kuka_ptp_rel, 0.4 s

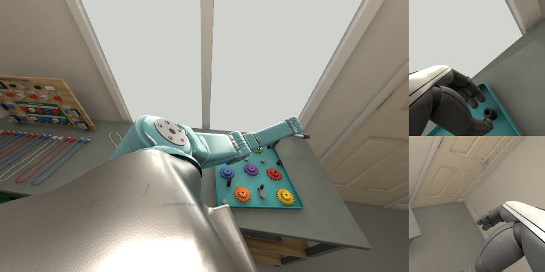R joints 120 26 -61 98 80 -114 66, 459 -111 506, 0 0 -100, 100 0 0, 96, tips 15 -12 123, 21 106 124, 4 106 125. L joints 54 22 -13 50 -9 -80 66, 615 472 44, -1 0 -100, -36 -93 0, 28, tips 15 -25 125, 24 -68 125, 6 -69 125. Torso joints 314. Base. Head 71 42. Camera 93 80 577, 24 71 -66, 95 -32 0

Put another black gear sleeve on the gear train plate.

L: PTP_REL {A1 0.08, A2 -0.40, A3 0.01, A4 -1.65, A5 -0.43, A6 1.49, A7 1.11}
L: GRIP(27.8)
